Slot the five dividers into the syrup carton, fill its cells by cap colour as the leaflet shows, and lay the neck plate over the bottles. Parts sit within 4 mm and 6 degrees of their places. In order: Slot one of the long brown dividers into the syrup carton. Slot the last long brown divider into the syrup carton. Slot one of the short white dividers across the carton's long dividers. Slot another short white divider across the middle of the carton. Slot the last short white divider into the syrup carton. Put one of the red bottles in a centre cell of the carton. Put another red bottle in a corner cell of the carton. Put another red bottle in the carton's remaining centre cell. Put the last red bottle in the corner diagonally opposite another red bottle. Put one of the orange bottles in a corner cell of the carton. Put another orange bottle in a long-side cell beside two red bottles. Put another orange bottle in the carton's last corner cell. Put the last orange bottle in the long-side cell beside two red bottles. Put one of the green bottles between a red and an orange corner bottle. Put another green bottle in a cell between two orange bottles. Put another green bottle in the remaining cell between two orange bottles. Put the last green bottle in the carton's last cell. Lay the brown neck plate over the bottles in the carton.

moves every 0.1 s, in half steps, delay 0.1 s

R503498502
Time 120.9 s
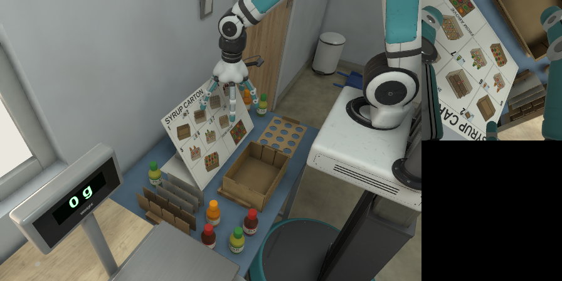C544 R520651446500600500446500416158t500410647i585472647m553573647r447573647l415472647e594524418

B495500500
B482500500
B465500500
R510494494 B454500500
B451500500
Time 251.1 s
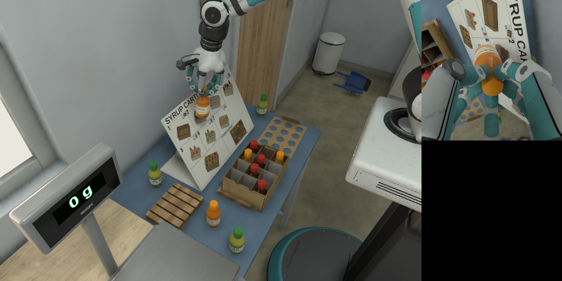C544 R501639440486599509526495597019t500483646i517494646m511515645r489514646l483495646e596532409

R558568436
R558570436
R556570435
R553570436
R552570438
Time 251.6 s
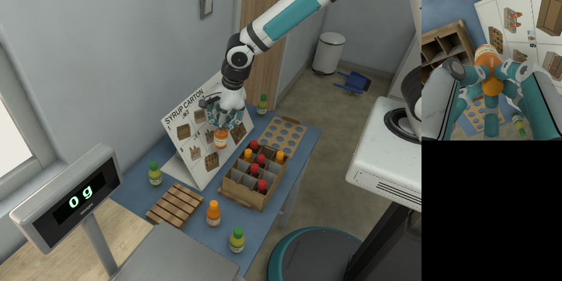C544 R515658423486599509526495596019t500483646i517494646m511515645r489514646l483495646e600530404

R550568439
R540556451
R529538466
R516518484
R507506495
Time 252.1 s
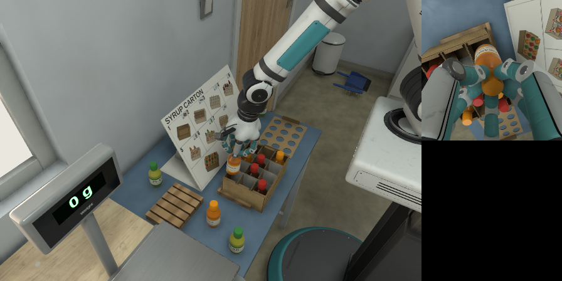C544 R525673411487599508526495596019t500483646i517494646m511515645r489514646l483495646e596531400

hold
hold
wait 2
R503502499499500497500
R502510501496500495500
R502518501
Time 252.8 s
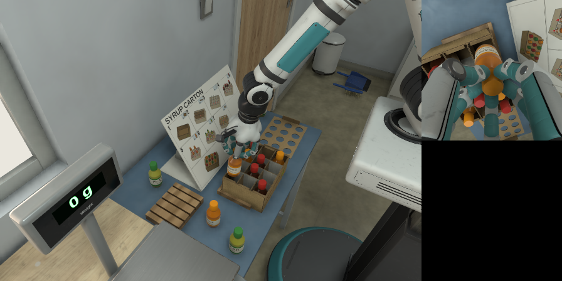C544 R525674410487599508526495597019t500483646i517494646m511515645r489514646l483495646e595531400

R503526502
R504540500
R503554499
R503566499
R502566501500500500500
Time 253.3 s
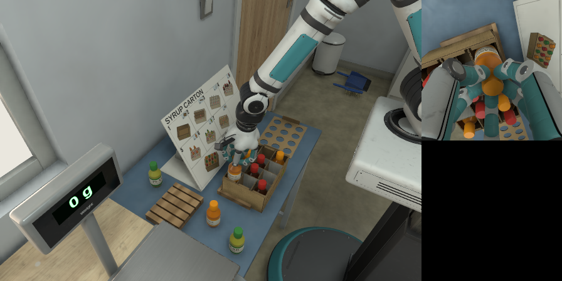C544 R525684410489599506526497597019t500483646i517494646m511515645r489514646l483495646e588536401

R504552500
R504534500t500515491i476507484m487482486r516480484l523509484
R504514500t500505498i491503496m495493497r506493496l508503496
R502502501t500499500i500500501m500500501r499500500l499500500
Ri501500500m500501500
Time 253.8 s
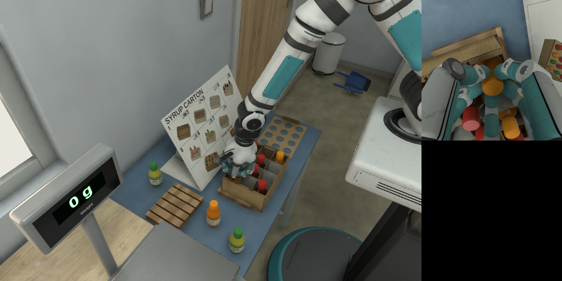C544 R525697410489599506526496597020t500482646i517494647m511515646r489515647l483495646e579544402

Rt500500499m500500499r500500499
Rt500500499i500500499m500500499r500500499l500500499
Rt500499499i501500499m501501499r500501499l499500499
hold
hold
hold
Rm499499500
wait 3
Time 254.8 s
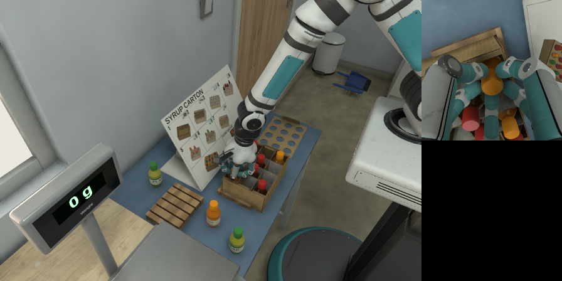C544 R525697411489599506526497597025t500479645i520494646m512517646r487517646l480494646e579544402

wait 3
R504478500
R503458499
R499448495
R491454483499500497500t500498500i503499500m502502500r498502500l497499500
R477468459499500495500t500497501r498503500
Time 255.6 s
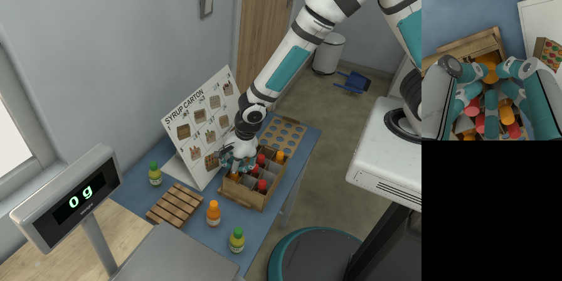C544 R525689410489599506526497597025t500479645i520494646m512517646r488517646l480494646e584540401

R465484438497500494500m502503501l497499501
R458498420495500493500t500498501
R456506412493500492500
R455514414493500492500
R453520422494500494500
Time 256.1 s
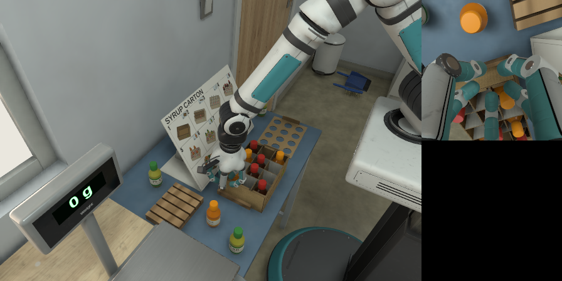C544 R515687390496600503526498597032t500476646i523493646m514519646r486520646l477493647e580542393

R462520438496500495500
R475514460495500497500
R489506480
hold
R502498501500500500500
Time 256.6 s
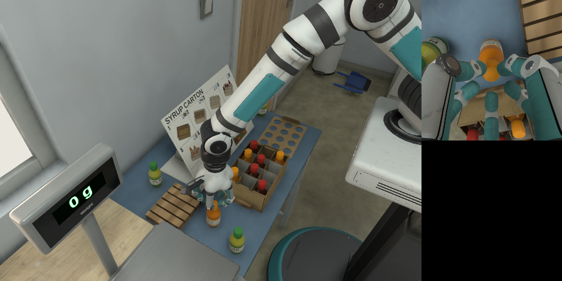C544 R507691378500600500526500597032t500476646i523493646m514519646r486520646l477493647e573550387

hold
hold
R504512500
R504526500
R504532500
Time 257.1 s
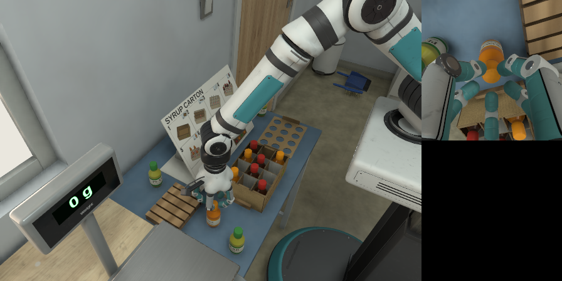C544 R507693378500600500526500597032t500476646i523493646m514519646r486520646l477493647e572551387

R502528501
R502516501
hold
hold
Rt500501500i499500500m499499500l502500499
Rt500504500i496501500m497496500r502497500l505501499
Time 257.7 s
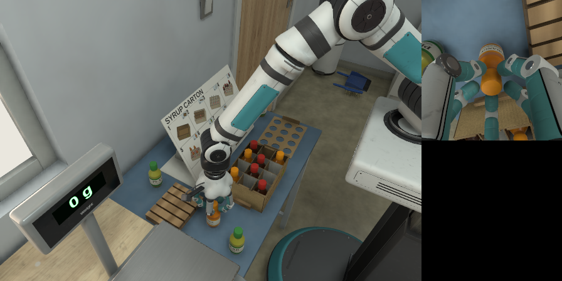C544 R507698378500600500526500597032t500476646i523493646m514519646r486520646l477493647e569555386

Rl505501500
Rt500504500i496501500m497496500r502497500
Rt500504500i496501500m497496500r503497500l504501500
Rt500499500i496501500m500499500r503497500l501500500
Rt500499500i499500500r503497501
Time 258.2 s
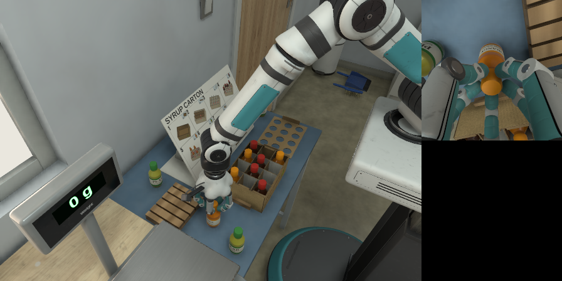C544 R507698378500600500526500597023t500480647i519494647m511516647r488516646l481494647e569555386

Rt500506497i493502496m495493496r503495497l508503496
Rt500515492i482506488m487483488r510485489l520507488
Rt500522487i472510479m481475479r517477479l529510479
Rt500523486i470510478m481473477r518476478l531510477
Ri471509479
Rr518477479l530510478
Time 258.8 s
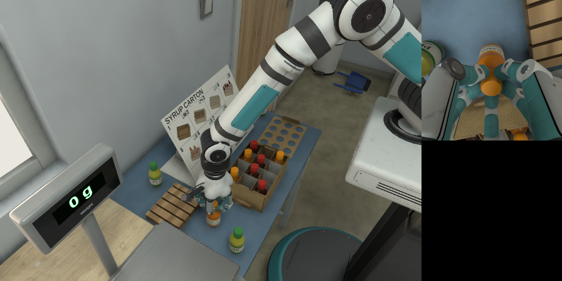C544 R507698378500600500526500597019t500482646i517495645m510514646r489514646l483494646e569555386

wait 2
R508470502
R518442508499498502500
R537424524499496502500
R556422539500496500500
R566426550500496500500
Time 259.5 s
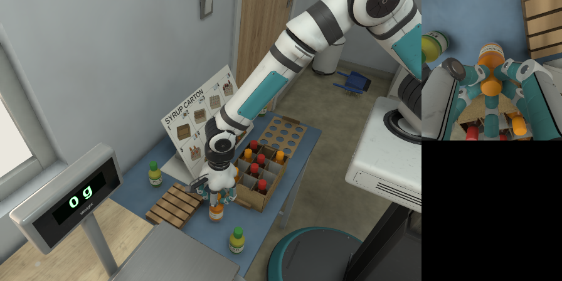C544 R511689380499600500524500597019t500482646i517495645m510514646r490514646l483494646e576547388

R571434557501496498500
R576442560501496498500
R578446561501494498500
R581450559
R585454556501496498500
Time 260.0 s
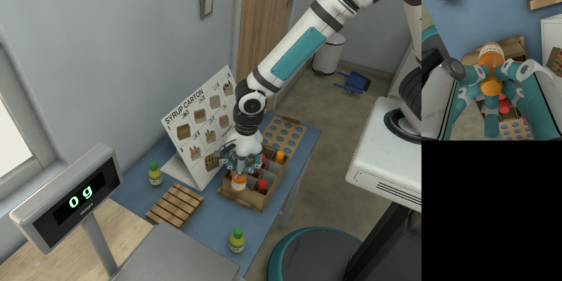C544 R529672395499600500520500598019t500482646i517495645m510514646r490514646l483494646e596531396

R586464550501496498500
R584476542500496500500
R570502527500496500500
R550526513i472508480m482473477r518477480l530511478
R528544504501498498500
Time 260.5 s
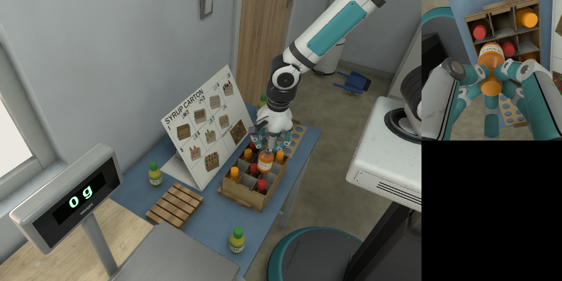C544 R550665407499600499517501599019t500482646i517495645m510514646r490514646l483494646e614523399

R514546504
R505530503
hold
hold
R504496500
